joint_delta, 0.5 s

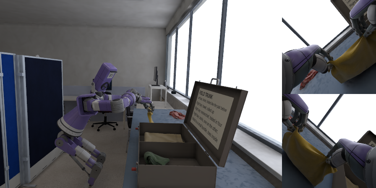R joints 132 42 -85 117 42 -75 68, 608 -79 182, 40 0 -92, 90 18 39, 0, tips 16 46 122, 20 61 126, 2 56 125, -13 51 122. L joints 115 42 -64 118 38 -82 57, 608 96 181, 40 0 -92, -90 17 -39, 0, tips 18 -46 122, 31 -57 125, 4 -56 125, -12 -51 122. Torso joints 284. Base. Camera 475 -1727 543, 2 99 -12, 100 -2 3

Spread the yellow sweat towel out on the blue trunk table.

R467516499555540464524500t504528483i500474488m502490495 L462517500554542459527500t502472483i489519491m501510495 B500500500
